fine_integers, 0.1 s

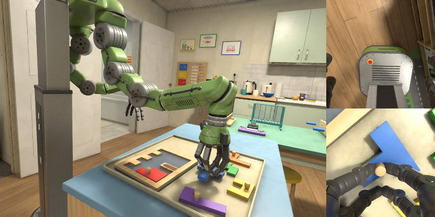R 198 -711 50, 0 0 -100, 92 -40 0, 10, tips 18 -13 147, 18 13 146, -18 7 146, -18 -4 146. L 385 51 47, 0 0 -100, 0 -100 0, 126, tips 18 74 147, 18 -74 147, -18 -74 147, -18 74 147. Base. Camera -288 -1004 331, 65 74 -17, 75 -65 7
19795,-71056,5047,26229,17252,-12,980,1844,-1290,14653,1842,1290,14628,-1842,718,14611,-1842,-433,14616,38460,5055,4727,-31399,-3,32,12610,1843,7401,14657,1842,-7409,14653,-1842,-7409,14653,-1842,7408,14653,0,0,0

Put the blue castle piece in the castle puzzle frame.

19704,-70840,7735,25936,17715,-16,0,1844,-500,14349,1842,90,14128,-1842,-382,14112,-1842,652,14127,38453,5063,4729,-31413,-4,15,12610,1842,7401,14657,1842,-7409,14653,-1842,-7409,14653,-1842,7408,14653,2,-3,1
